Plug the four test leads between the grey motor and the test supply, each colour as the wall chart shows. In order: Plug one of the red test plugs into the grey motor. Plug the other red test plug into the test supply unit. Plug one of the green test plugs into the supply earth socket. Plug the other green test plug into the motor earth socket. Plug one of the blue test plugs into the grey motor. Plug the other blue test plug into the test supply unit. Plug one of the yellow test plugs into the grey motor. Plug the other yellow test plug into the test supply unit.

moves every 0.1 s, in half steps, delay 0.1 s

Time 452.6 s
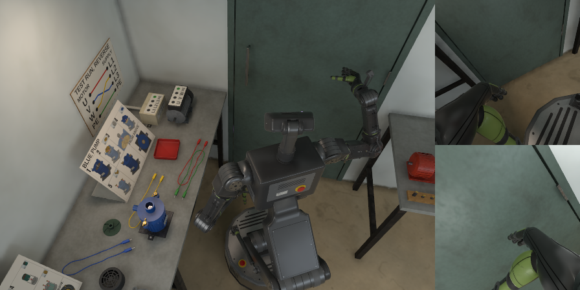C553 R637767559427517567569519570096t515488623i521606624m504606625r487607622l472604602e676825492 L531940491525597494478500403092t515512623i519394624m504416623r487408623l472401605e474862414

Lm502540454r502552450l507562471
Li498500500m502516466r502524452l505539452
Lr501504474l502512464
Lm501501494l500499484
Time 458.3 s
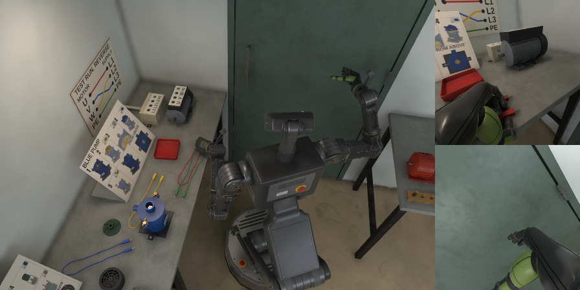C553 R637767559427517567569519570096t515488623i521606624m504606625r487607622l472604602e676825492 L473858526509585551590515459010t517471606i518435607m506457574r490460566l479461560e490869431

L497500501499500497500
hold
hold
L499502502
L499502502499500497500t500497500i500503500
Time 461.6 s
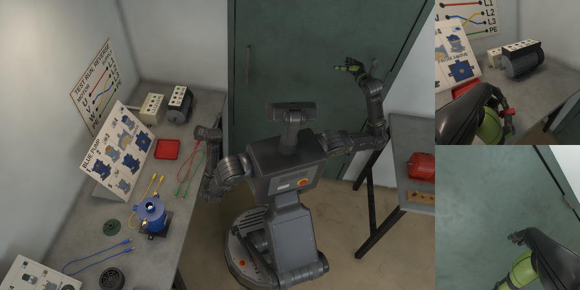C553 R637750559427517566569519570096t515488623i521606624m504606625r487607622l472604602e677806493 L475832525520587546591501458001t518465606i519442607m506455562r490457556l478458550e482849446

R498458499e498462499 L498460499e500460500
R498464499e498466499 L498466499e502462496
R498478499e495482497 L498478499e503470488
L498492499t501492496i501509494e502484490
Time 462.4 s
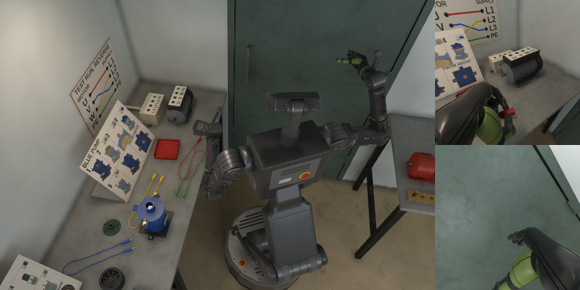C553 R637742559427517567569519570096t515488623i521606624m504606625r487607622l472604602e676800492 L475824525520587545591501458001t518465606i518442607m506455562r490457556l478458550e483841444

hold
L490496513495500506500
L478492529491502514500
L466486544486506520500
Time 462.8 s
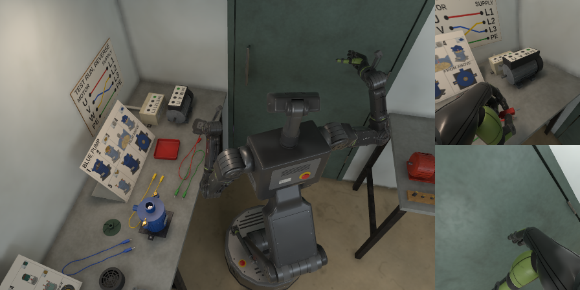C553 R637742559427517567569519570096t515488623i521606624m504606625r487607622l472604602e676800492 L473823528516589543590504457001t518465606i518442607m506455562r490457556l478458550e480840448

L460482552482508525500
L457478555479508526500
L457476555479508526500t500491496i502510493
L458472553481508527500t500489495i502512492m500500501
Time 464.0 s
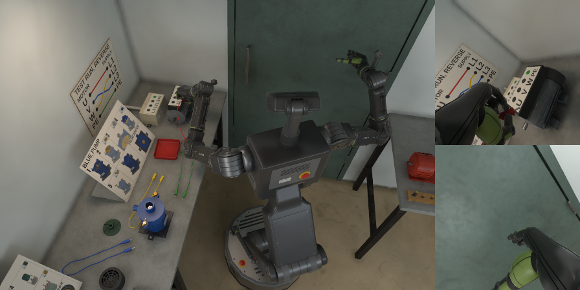C553 R637742560427517567569519570096t515488623i521606624m504606625r487607622l472604602e676800492 L443806561464593497569524432001t517465607i519443607m506455563r490457556l478458550e462808483

L464470536479510521500
L465474532477510522500
L469476530475510521500
L470478526475508521500
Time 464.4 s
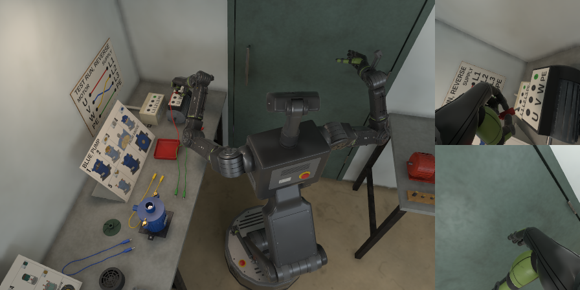C553 R637742560427517567569519570096t515488623i521606624m504606625r487607622l472604602e676800492 L435800569449584483560521423001t517465607i519443607m506455563r490457556l478458550e462797490

L472480522476508520500
L475484517476508520500
L477490511474508519500
L485496504472508518500
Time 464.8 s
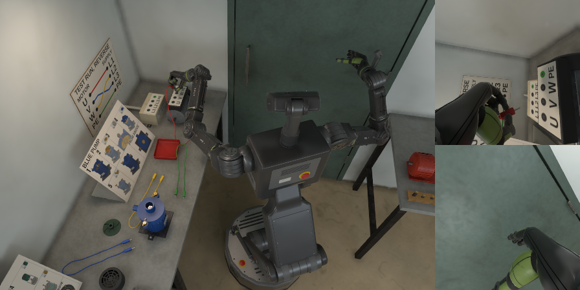C553 R637742560427517567569519570096t515488623i521606624m504606625r487607622l472604602e676800492 L429796573435570470553513416001t517465607i519443607m506455563r490457556l478458550e464790495

L489502499472508518500t503484491i503515490m500500499
L494508493475506515500t502487493i502512491
L499510488479504512500t502491496i502509494
L501510489485504509500t501491496
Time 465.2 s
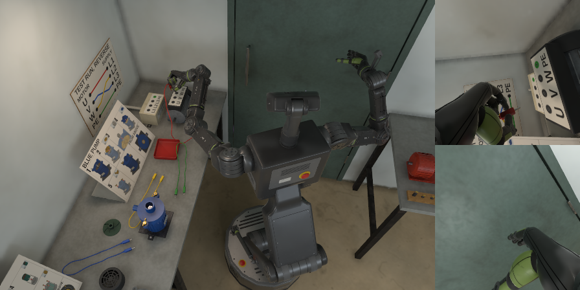C553 R637742560427517567569519570096t515488623i521606624m504606625r487607622l472604602e676800492 L427797572426555461548503412001t518465607i521443607m506455562r490457556l478458550e465788496

L501510489489502506500
hold
hold
hold
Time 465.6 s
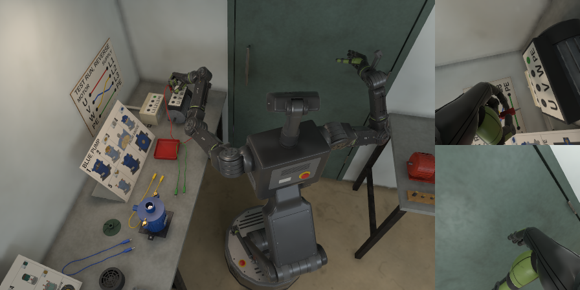C553 R637742560427517567569519570096t515488623i521606624m504606625r487607622l472604602e676800492 L427799570425551459547499412001t518465607i520443607m506455562r490457556l478458550e465789496

hold
hold
L499496493
hold
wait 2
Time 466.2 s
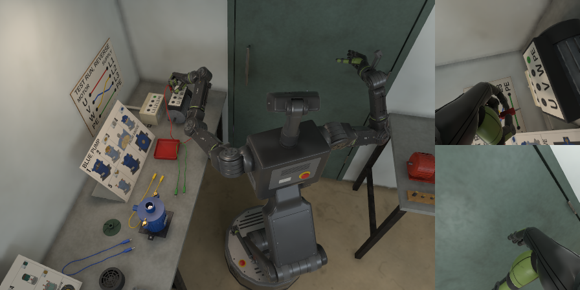C553 R637742560427517567569519570096t515488623i521606624m504606625r487607622l472604602e676800492 L428798570425551459547499412001t518465607i520443607m506455562r490457556l478458550e465790495

L498514495499500506500
L497528492498500514500
L498538490499500517500e496522489
L497538492500502515500
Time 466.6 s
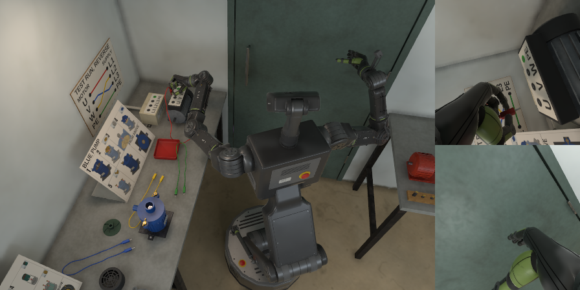C553 R637742560427517567569519570096t515488623i521606624m504606625r487607622l472604602e676800492 L427804569420544459547503412001t518465607i520443607m506455562r490457556l478458550e465793494

L498532495
L498522495499500502500
hold
L501502498
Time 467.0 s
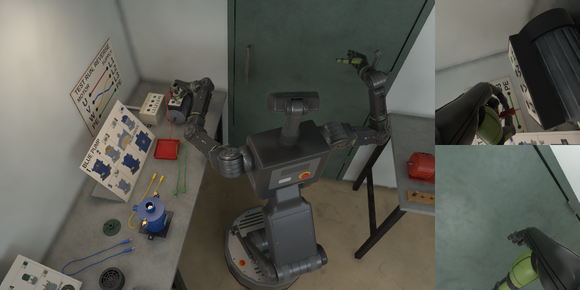C553 R637742560427517567569519570096t515488623i521606624m504606625r487607622l472604602e676800492 L427809568419541459547504412001t518465607i520443607m506455562r490457556l478458550e464796492

hold
L499498497
hold
L499504497
L498508499
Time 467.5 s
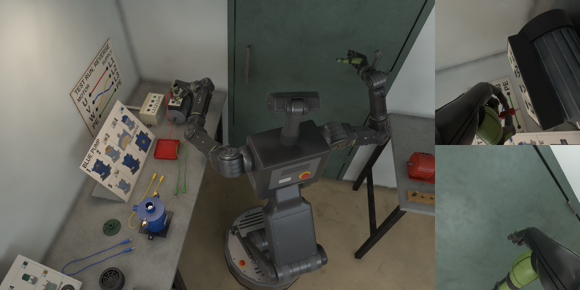C553 R637742560427517567569519570096t515488623i521606624m504606625r487607622l472604602e676800492 L427809568419541459547504412001t518465607i520443607m506455562r490457556l478458550e465796492

L498510499
L498508499
L499508497
L499506497
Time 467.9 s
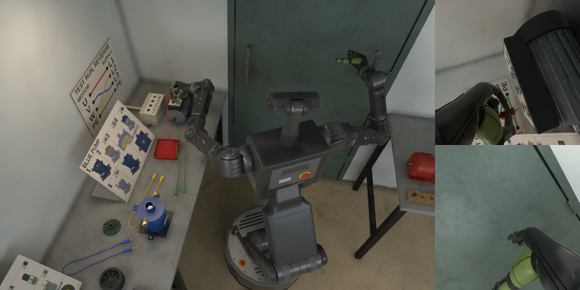C553 R637742560427517567569519570096t515488623i521606624m504606625r487607622l472604602e676800492 L427812569419541459547504412001t518465607i520443607m506455562r490457556l478458550e465797492

L499504497
L499504497t502491496m500500501
L499504497
L499504497
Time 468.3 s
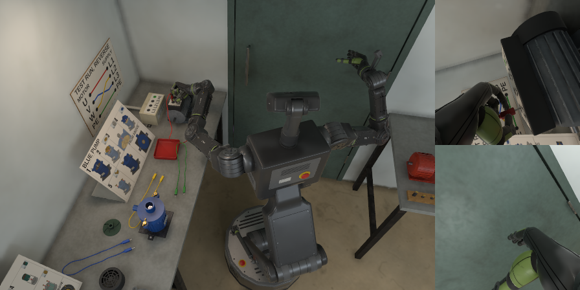C553 R637742560427517567569519570096t515488623i521606624m504606625r487607622l472604602e676800492 L427813569419541459547504412001t518465607i520443607m506455563r490457556l478458550e466797492

L499506497
L499506497
Lt502489494i500510493
Lt502487493i501512492
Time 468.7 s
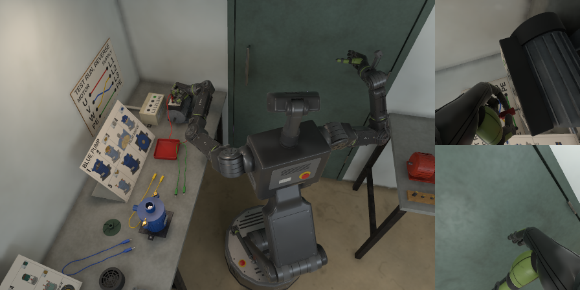C553 R637742559427517567569519570096t515488623i521606624m504606625r487607622l472604602e676800492 L427814569419541459547504412002t518466607i518443607m506455563r490457556l478458550e466798492

Lt503484492i503513492
Lt503482490i503515490
Lt503480489i503516488
Lt503479488i503517488
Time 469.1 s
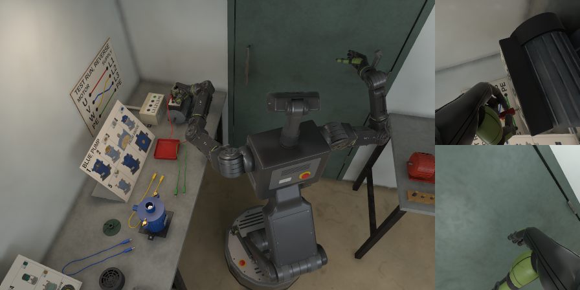C553 R637742560427517567569519570096t515488623i521606624m504606625r487607622l472604602e676800492 L427814569419541459547504412002t518465607i519443607m506455563r490457556l478458550e466798492

hold
L497504497
L496508498496498500500
L496512500492498498500
L498514499
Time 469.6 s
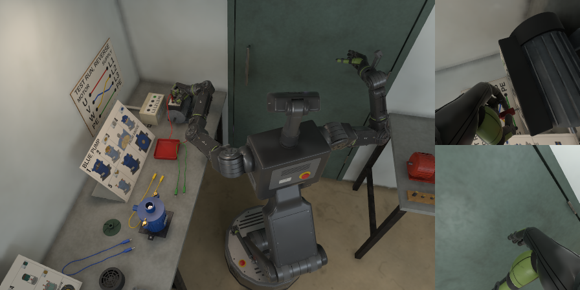C553 R637742559427517567569519570096t515488623i521606624m504606625r487607622l472604602e676800492 L427814569419540457547502412002t518465607i519443607m506455563r490457556l478458550e467797493

L497516497
L497520497
L497520497
L497522497
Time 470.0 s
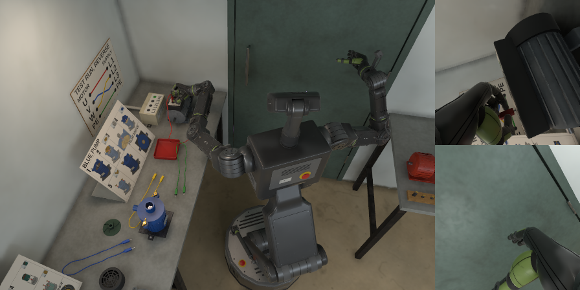C553 R637742559427517567569519570096t515488623i521606624m504606625r487607622l472604602e676800492 L427816569419540457547501412001t516465607i519442607m506455563r490457556l478458550e468798493

L495522496
L495522496
L495522496
L497516497
